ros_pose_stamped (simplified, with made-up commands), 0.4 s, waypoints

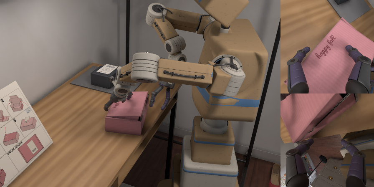R 275 -16 71, 31 42 -85, -55 -65 -53, 76, tips 0 -47 146, 0 46 147. L 461 15 84, 20 -60 -78, -77 -58 25, 101, tips 0 60 146, 0 -58 147. Base. Camera 237 1336 897, 8 -87 -49, -99 -11 3
right_pose: {position: {x: 0.2750, y: -0.0156, z: 0.0710}, orientation: {x: -0.904, y: 0.329, z: -0.078, w: 0.263}}
right_gripper: {position: 0.0764}
right_thumb: {thumb_x: 0.0000, thumb_y: -0.0467, thumb_z: 0.1460}
right_index: {index_x: 0.0000, index_y: 0.0464, index_z: 0.1467}
left_pose: {position: {x: 0.4607, y: 0.0152, z: 0.0837}, orientation: {x: 0.860, y: -0.384, z: 0.227, w: 0.247}}
left_gripper: {position: 0.1010}
left_thumb: {thumb_x: 0.0000, thumb_y: 0.0600, thumb_z: 0.1456}
left_index: {index_x: 0.0000, index_y: -0.0576, index_z: 0.1468}
base: {forward: 0.0000, left: 0.0000, turn_left: 0.000}

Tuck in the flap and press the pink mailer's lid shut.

right_pose: {position: {x: 0.2722, y: -0.0154, z: 0.0865}, orientation: {x: -0.904, y: 0.329, z: -0.078, w: 0.263}}
right_gripper: {position: 0.0520}
right_thumb: {thumb_x: 0.0000, thumb_y: -0.0376, thumb_z: 0.1461}
right_index: {index_x: 0.0000, index_y: 0.0275, index_z: 0.1468}
left_pose: {position: {x: 0.4621, y: 0.0136, z: 0.0760}, orientation: {x: 0.852, y: -0.418, z: 0.249, w: 0.195}}
left_gripper: {position: 0.1023}
left_thumb: {thumb_x: 0.0000, thumb_y: 0.0606, thumb_z: 0.1457}
left_index: {index_x: 0.0000, index_y: -0.0580, index_z: 0.1468}
